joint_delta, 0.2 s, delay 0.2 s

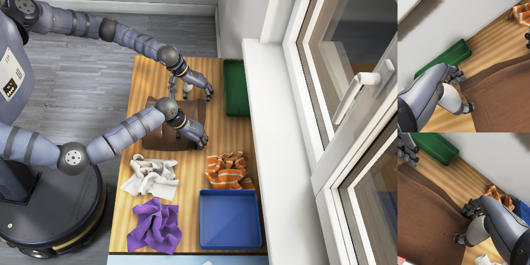R joints 68 0 -67 54 42 -69 43, 671 51 779, -14 5 -99, 98 15 -13, 55, tips 15 11 125, 21 82 125, 4 81 124, -13 82 122, -28 85 109. L joints 51 36 -48 84 34 -69 46, 670 241 783, 3 -8 -100, -99 -16 -2, 61, tips 15 -9 125, 21 -85 125, 4 -85 125, -12 -86 122, -28 -88 109. Torso joints 592. Base. Camera 755 -698 1846, -4 59 -80, 99 14 5

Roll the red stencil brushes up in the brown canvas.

R533471465413547543475501t500500500i500500500m500503501r500500500l500500500 L496500496505491501503493t500495500i500503500m500503500r500502500l500502500
